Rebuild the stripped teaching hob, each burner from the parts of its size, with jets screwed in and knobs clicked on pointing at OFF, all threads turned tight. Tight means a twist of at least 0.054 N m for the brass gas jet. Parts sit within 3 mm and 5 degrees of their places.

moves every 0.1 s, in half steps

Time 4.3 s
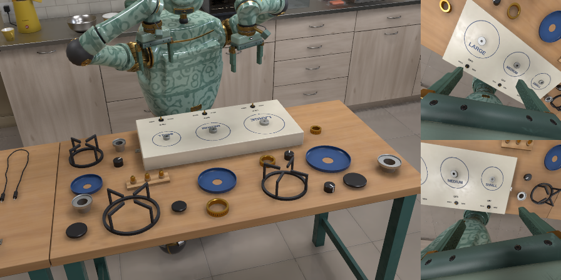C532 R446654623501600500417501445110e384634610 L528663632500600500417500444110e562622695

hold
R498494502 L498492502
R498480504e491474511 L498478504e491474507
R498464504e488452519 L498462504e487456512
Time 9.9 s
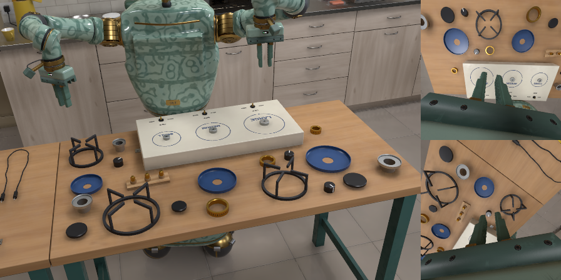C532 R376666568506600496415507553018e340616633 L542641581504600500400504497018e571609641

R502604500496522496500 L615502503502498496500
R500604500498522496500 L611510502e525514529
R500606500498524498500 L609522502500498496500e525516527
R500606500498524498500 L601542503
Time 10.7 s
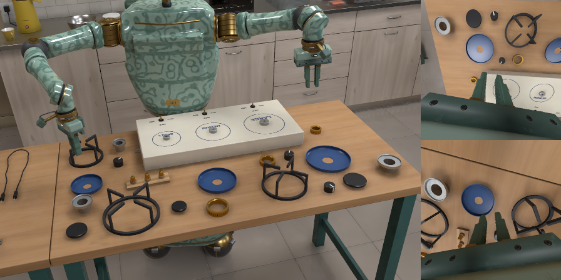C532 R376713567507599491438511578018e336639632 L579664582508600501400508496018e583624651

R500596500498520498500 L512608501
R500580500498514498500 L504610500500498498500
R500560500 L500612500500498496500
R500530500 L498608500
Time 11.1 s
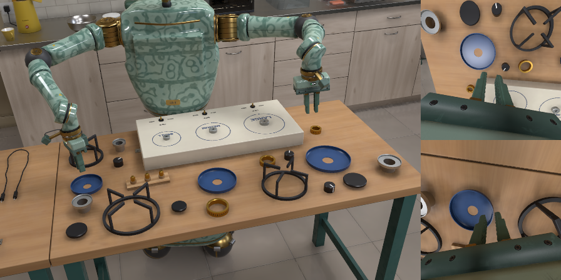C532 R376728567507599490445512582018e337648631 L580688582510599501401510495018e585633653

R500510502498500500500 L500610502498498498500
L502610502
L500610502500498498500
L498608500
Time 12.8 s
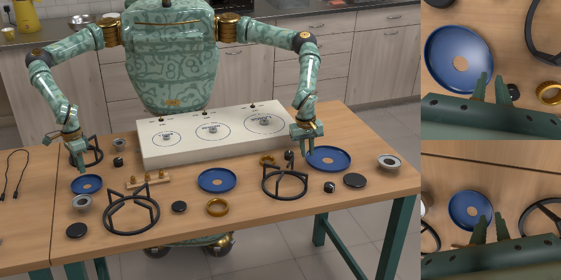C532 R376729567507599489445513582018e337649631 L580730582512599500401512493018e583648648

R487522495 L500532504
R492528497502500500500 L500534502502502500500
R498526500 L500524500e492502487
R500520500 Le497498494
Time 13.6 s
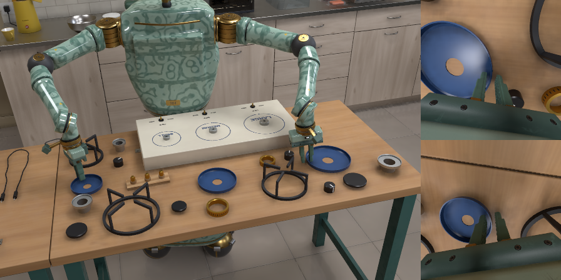C532 R375736566507599490445512582018e339653630 L581736582512599501401513494018e582649646

hold
hold
hold
R500498500500500500482
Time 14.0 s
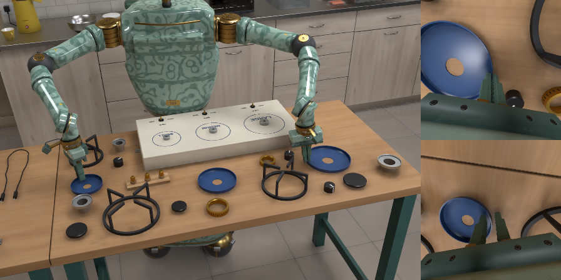C532 R375736566507599490445512582018e339653630 L580736582512599501401512494003e582649646

hold
hold
hold
L500494502500498500500
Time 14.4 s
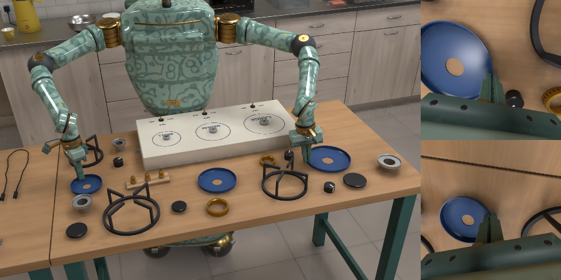C532 R375736566507599490445512582003e339653630 L580736582512599501401512494003e582649646

L500476502500496500500
R500494502 L498450502500490500500
R500474502500498500500 L491422511500480498500
R502450504500496500500 L480406522500470498500
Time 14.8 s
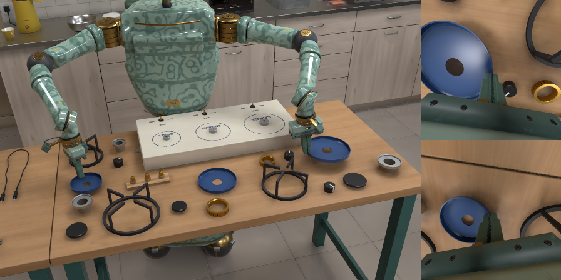C532 R375733566507599491444512582003e338652630 L579724584512599502402512482003e584646649

R515426510500490500500 L464410538500466500500
R532412518500484500500 L450426554502466500500
R554418530500482500500 L437448567502464500500
R573436540500482500500 L428470575502464500500
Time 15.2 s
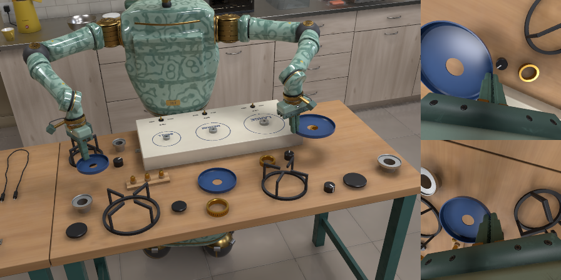C532 R384716571508599491435512575003e336644631 L568711596511599505411512457003e588641658

R588456548500482500500 L422486579502464500500
R594472552500482498500 L423496581502464500500
R596486551500482498500 L424504579502464500500
R597494553500482500500 L426508577502466500500
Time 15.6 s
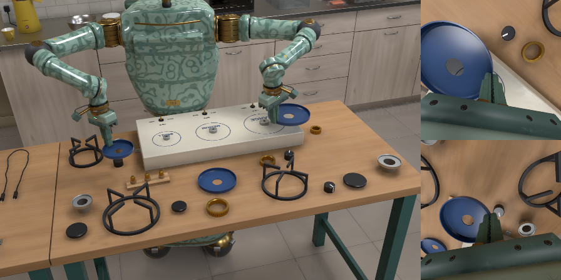C532 R404711582509599492425512566003e340640627 L551710612509599508425512435003e590641664

R599500555502482500500 L441518563502472500500
R599500553502482498500 L459522545502478502500
R599500553500482498500 L476516523
R596500551500482498500
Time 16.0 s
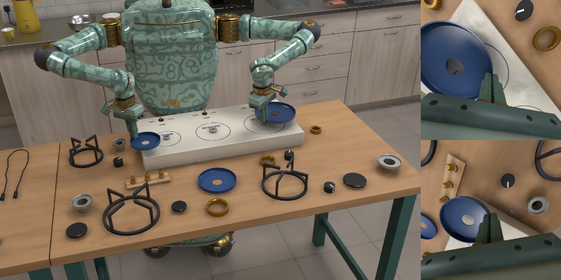C532 R425711593510599494417512555003e351641619 L544714620507599509434512426003e590642664

R596502551500482498500
R592504550500484500500 L500498502
R575510542500486500500
R554514530500488498500
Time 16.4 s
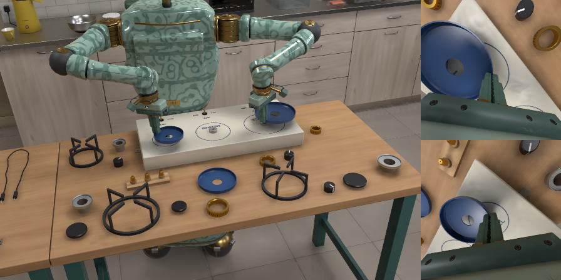C532 R444713603510599495412511545003e366642611 L544714620507599509434512426003e590642664

R528510517
L498498502502498498500
hold
hold
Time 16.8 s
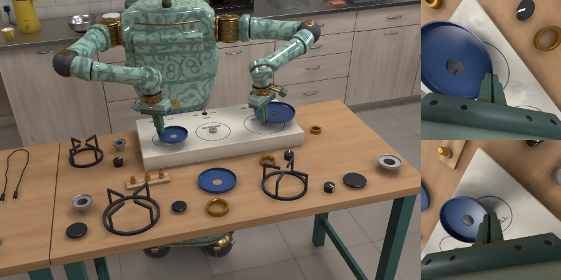C532 R446714604511599495411512544003e369644610 L544714620508599510435513425003e590642664

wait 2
R484500518 L479498490e493492473
R468502536 L458500481e486486449
R462508540 L447506480498502500500e479490442
R468514536502500502500 L454514483e480496450
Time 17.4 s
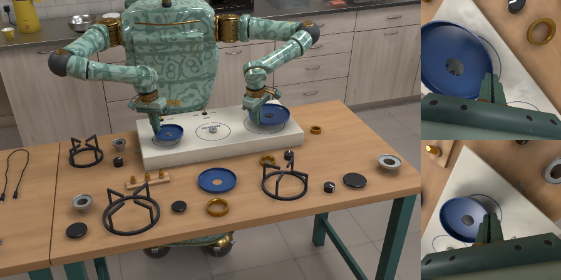C532 R441715610511599495411513544003e364644612 L536715617508599509435512425003e587641655

R482522522 L475522491
R495528509 L494528497
R500524500 L500524500
R500516500 L500516500
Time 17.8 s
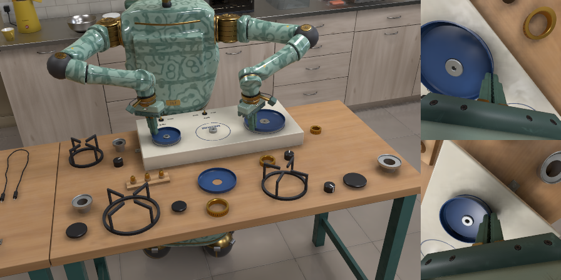C532 R439720612510599496411511544003e363647613 L533720615507599509434511426002e585642651

hold
R500502500500500500511 L500502502500500500512
R500500500
hold
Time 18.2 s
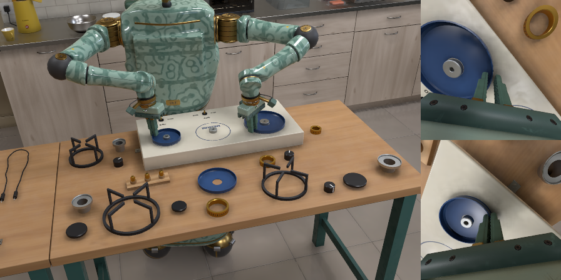C532 R438721612510599496411511544003e363648613 L533721615507599509434511426014e585643650

hold
hold
hold
R500496500 L500496500
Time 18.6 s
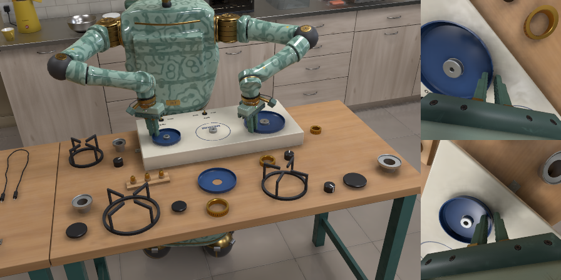C532 R438721612510599496411511544014e363648613 L533721615507599509434511426014e585643650

R500476498 L498476498
R497458488500498500500 L495458491498502500500
R487458457500494502500 L482458462494506503500
R479468424502492504500 L468468429493510507500
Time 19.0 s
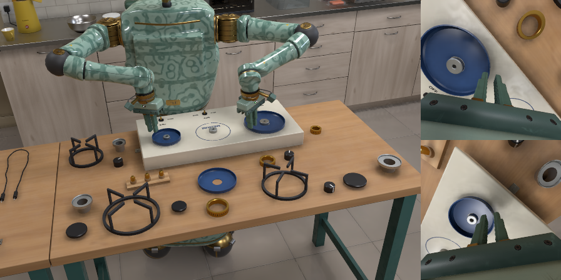C532 R437715608510599496410511542014e362643613 L532715612507600507433509427014e584640649

R477480402503492506500 L459478406493512509500
R476490396503492506514 L457488400493512509504
R474496396501492506500 L457496400491512507500
R474498394500490504500 L457502400491512509500
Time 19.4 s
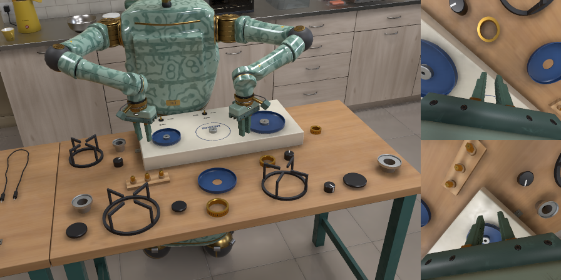C532 R432712586506600499407506537028e363639613 L523712591501600501426502433018e575639636

R474502394500490504500 L457514402491514509500
R474510396501492506500 L459528406491514509500
R477524402499492506500 L465548419491512509500
R478534412499490506500 L470564435491510509500
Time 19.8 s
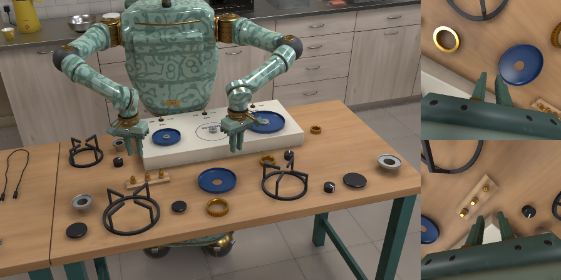C532 R426714564503600500405502530028e372640610 L514718571495600496420494440018e565645625

R485544437498492504500 L481568460491510507500
R492546465498494504500 L492558483493508505500
R497532488 L500532496
L502512500498502502500
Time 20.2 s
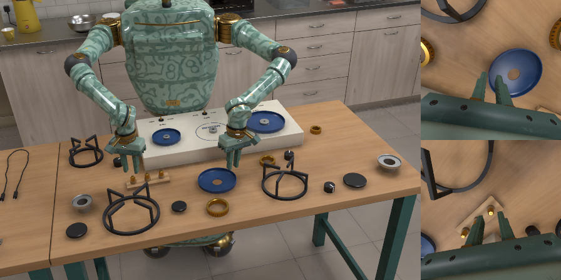C532 R424723555500600501403500526028e380646608 L511729565490599493417488445018e561652622

hold
hold
R500514500 L500518502500498500500e496502496
R500530500 L498536502
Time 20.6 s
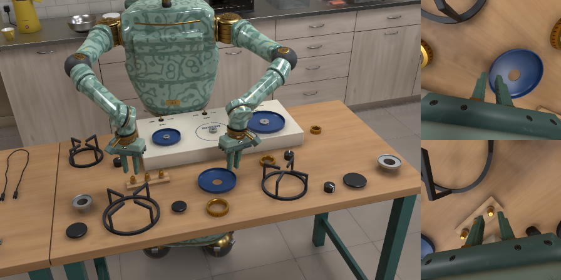C532 R424724555500600500403500526028e380647608 L512731565490599493417488445018e561653622

R500534500 L498534500500498500500
R500526502 L500524502
R500518502 L500512502
R500514502
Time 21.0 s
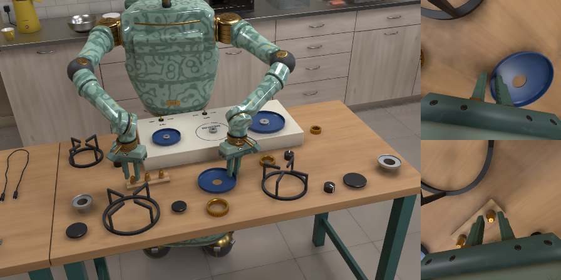C532 R424730555500600500403500526028e381651608 L511737565490599493418488444018e559655622

R500508500
hold
hold
L500498502500500500482
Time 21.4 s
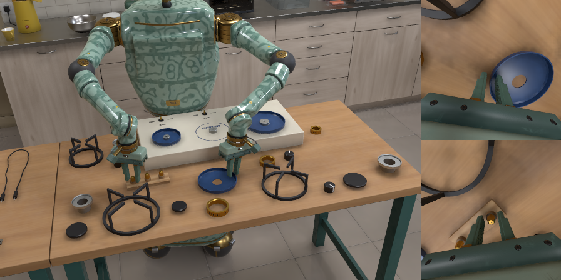C532 R424732555500600500403500526028e382651608 L511737565490599493418488444018e559655622

hold
L500500500
hold
hold
R500500500500500498472
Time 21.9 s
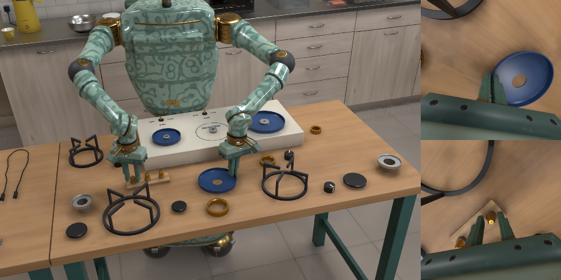C532 R424731555500600500403500526028e382651608 L511737565490599493418488444004e559655622

hold
R500498502500500500500
hold
L500496500
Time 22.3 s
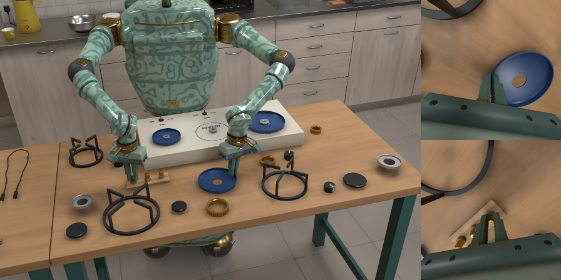C532 R424731555500600500403500526013e382651608 L511737565490599493418488444004e559655622

L500478502498506500500
R500496500 L498456504498512500500
R498478502 L497440508500520500500
R496454502 L496434515500530500500
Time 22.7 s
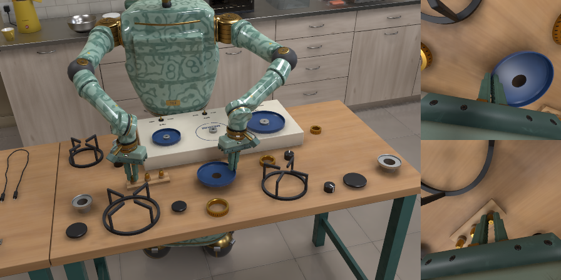C532 R424730555500600500403500526013e381650608 L511729566490599494413488452004e561652622

R489430505 L493432523500534502500
R479416508 L490436533500534502500
R460418517 L487448546500534500500
R440428525 L484458554500534500500
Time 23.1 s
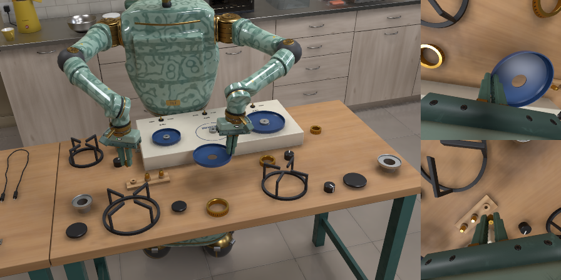C532 R419714556500600499403500526013e373640609 L509717573488599496404487475004e565646625

R423446531 L481468561500534500500
R413464534 L481478565500534500500
R407480535 L479488567500534500500
R405490535 L480494569502534500500
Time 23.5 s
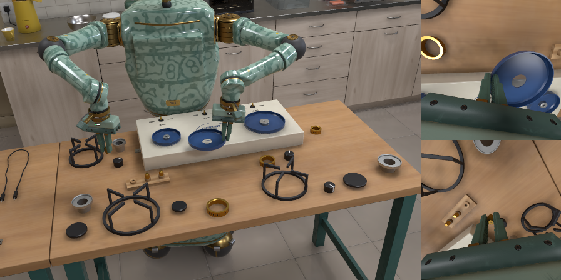C532 R401705563500600499403501526013e355633617 L505712586488599499401488500004e570644629

R403496535 L480500571502534500500
R404502537 L480502569500534502500
R407504535 L482502569500534502500
R413506534502502502500 L481504567502534500500
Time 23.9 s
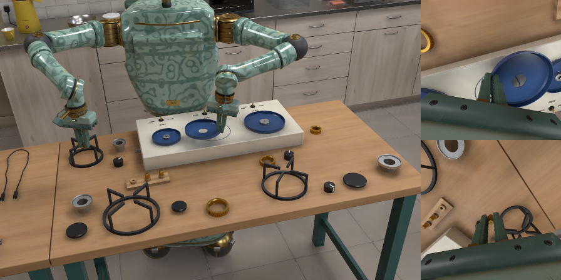C532 R381705570500600499403501526013e340632628 L501712601488599502404488526004e572645631

R429510528 L483512560502532500500
R448514518 L485516548500526500500
R473510509500500500500 L493510527500514502500
L499502508
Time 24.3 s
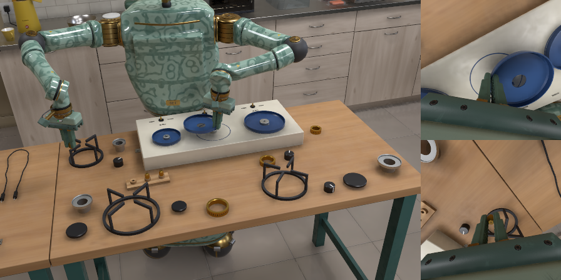C532 R369707575500600500404500527013e333633635 L498715611489599504411488543004e572647632

hold
hold
R500500500 L522498502502500500500
L546500501
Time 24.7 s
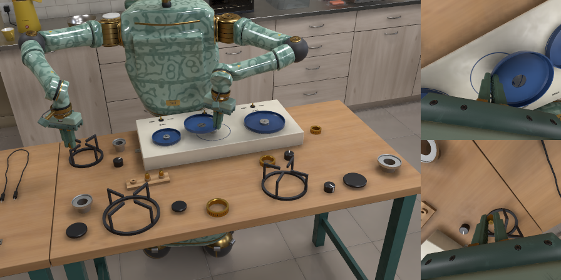C532 R369708575500600500404500527013e334633635 L500715611489599505411488543004e573647633

L554508500502500500500
L548516501
L526522499
L508524499
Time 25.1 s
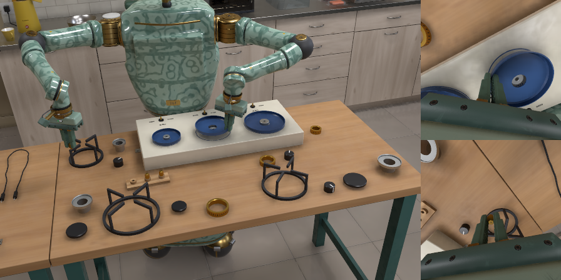C532 R369708575500600500404500527013e334633635 L510718611489599506411487543004e578648640

L500522502
R500498502 L500516502500500500500
L500508502
L500502500500500500510
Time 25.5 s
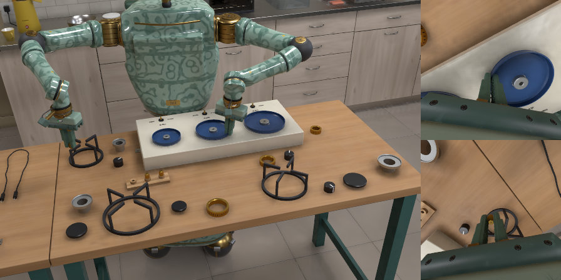C532 R369707575500600500404500527013e333633635 L510722611489599506411488543004e578650640

hold
hold
hold
L500496502
